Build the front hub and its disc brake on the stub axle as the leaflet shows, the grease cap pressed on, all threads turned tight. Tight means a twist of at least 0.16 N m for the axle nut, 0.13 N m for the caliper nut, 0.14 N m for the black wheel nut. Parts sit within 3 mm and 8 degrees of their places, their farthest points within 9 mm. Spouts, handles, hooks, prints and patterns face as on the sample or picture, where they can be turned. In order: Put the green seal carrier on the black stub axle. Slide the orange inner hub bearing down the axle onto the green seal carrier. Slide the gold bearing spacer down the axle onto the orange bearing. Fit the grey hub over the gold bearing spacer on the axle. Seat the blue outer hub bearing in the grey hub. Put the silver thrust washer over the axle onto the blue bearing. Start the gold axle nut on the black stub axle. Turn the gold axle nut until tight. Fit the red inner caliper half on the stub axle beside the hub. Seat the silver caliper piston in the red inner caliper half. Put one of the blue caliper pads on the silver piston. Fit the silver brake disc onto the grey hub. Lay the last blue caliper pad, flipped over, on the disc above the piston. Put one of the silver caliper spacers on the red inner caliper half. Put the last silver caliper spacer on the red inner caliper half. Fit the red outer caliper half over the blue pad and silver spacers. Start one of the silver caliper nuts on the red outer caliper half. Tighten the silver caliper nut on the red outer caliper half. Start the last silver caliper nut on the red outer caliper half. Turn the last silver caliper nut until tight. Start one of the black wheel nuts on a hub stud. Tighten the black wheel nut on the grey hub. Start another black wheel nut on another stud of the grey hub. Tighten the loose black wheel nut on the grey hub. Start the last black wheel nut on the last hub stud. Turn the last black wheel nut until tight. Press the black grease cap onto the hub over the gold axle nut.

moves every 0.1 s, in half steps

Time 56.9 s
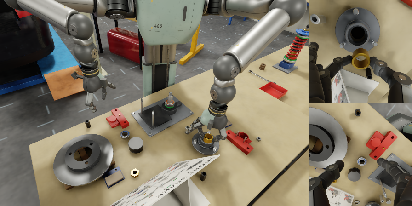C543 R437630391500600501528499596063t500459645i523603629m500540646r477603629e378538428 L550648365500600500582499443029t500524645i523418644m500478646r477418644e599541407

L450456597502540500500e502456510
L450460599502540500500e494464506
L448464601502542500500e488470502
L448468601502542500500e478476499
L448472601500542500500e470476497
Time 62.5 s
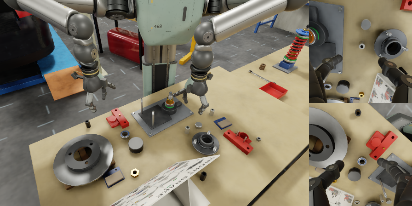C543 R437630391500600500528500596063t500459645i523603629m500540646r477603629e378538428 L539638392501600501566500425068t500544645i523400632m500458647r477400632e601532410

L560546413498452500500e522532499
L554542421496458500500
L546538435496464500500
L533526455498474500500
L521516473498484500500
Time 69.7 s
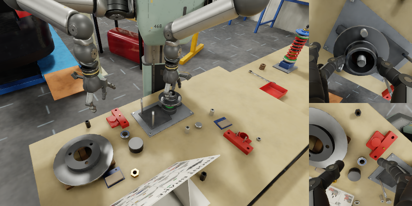C543 R437630391500600500528499596063t500459645i523603629m500540646r477603629e378538427 L515647430502600500459501409050t500536645i523421645m500468646r477421645e566533403

L502516504e494516498
L502518504e492518498
L500520504e494520496
L502526504e492524496
L502526504e494524496
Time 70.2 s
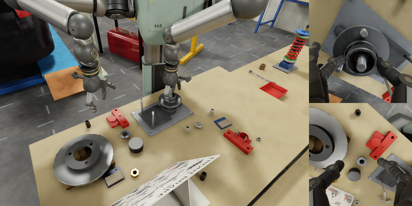C543 R437630391500600500528500596063t500459645i523603629m500540646r477603629e378538427 L515651429502600499459500409050t500536644i523421645m500468646r477421645e565536402

L500520504e492520498
L500516506e494516498
Le492514498
hold
hold
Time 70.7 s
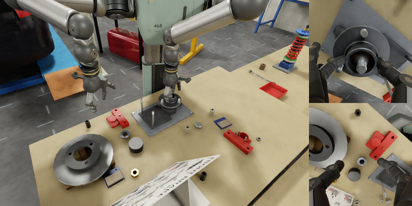C543 R437631391500600500528500596063t500459645i523603629m500540646r477603629e378538427 L515651429502600500459501409050t500536644i523421645m500469645r477421645e565536402

hold
hold
hold
hold
hold
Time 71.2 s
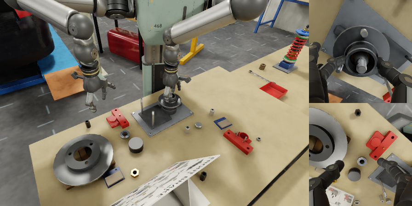C543 R437630391500600500528500596063t500459645i523603629m500540646r477603629e378538427 L515651430502600500459501409050t500536644i523421645m500469645r477421645e565536402

hold
hold
hold
R510504500500506500500t500501500m500499500 L502508504t500470491m500543483
R520512498500512500500m500498500 Lt500486497m500521495
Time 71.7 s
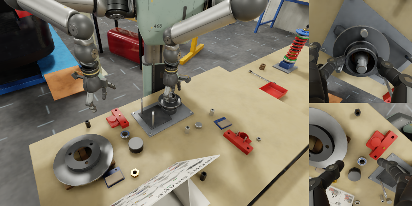C543 R438631391500600501529499596063t500459645i523603629m500540646r477603629e378538427 L515651429502600500459501409050t500536644i523421645m500469645r477421645e566536402

R534524493498520500500t500507500i500498502m500489499r500498502 L502506504t500501500m500501500
R550536489498528500500t500501500i500500501m500499500r500500501 Lm500500501
R566548484500538500500t500505500m500493500
R576558482500544500500t500499500m500503500 Lt500500499m500500501
R574568484498544500500m500503500e568534424 Lt500501500m500498500
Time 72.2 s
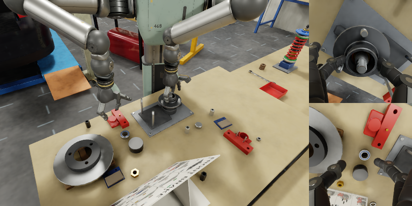C543 R452642387500600501556500583052t500463645i523602630m500533646r477602630e391538410 L515651430502600500459501409054t500539644i523421645m500467645r477421645e566536402

R562572487498538500500i500501499r500501499e559548439 Lt500505500i500496498m500493501r500496498
R540572493500524498500 Lt500507500i500487492m500490501r500487492
R522566497500512498500r500502498e523548475 L500502504t500506501i500483489m500489502r500483489
R508548502i500502498e508546490 L502488504i500484489m500496501r500484489
R502528504e500536498 L506476502500498500500t500500501i500489492r500489492
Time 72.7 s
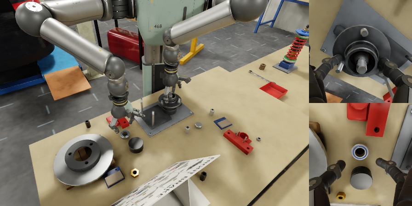C543 R462661384500600501572499570057t500462645i523601631m500537646r477601631e401550400 L515651430502600500459501409071t500545645i523405635m500457647r477405635e565536402

R500512504498500500500 L524464493500492500500t500498500i500493494m500502500r500493494
R502502502 L544456483500486500500i500496496r500496496
L573464472500478500500i500497498r500497498e590462518
L595476462498470502500
L605482459498466502500
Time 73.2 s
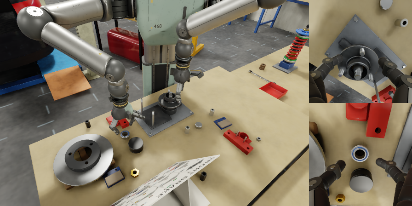C543 R462662385500600500572500570057t500462645i523601631m500537646r477601631e401553400 L529642423502600500475500403068t500544645i523397629m500458647r477397629e585528406

L609484461500464500500
L611482467500464500500
L613482477500464500500e618488569
L616480485500464500500e612492581
L614480491500464500500e616518589
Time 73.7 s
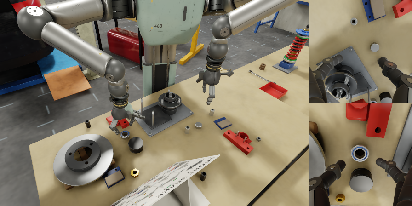C543 R462662385500600500572500570057t500462645i523601631m500537646r477601631e400552400 L560637415500600501508500400067t500544645i523398629m500458647r477397629e620525424

L614482497498464500500e610530599
L618482501498464498500
L616482505500464498500
L610482507500464498500
L600484510500468498500
